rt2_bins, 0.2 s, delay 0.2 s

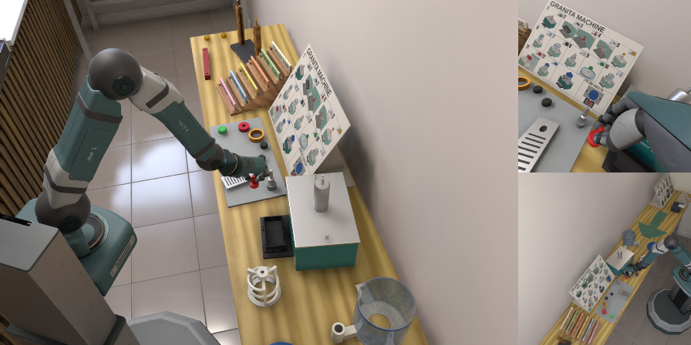R 458 -297 933, 25 13 -96, 50 -87 1, 4, tips 14 37 124, 24 55 126, 6 57 125. Base. Camera -386 -654 1954, 63 25 -74, 31 -95 -6

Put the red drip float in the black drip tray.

0 97 101 118 129 128 107 255 128 128 128 128 128 128 128 128 128 128 128 128
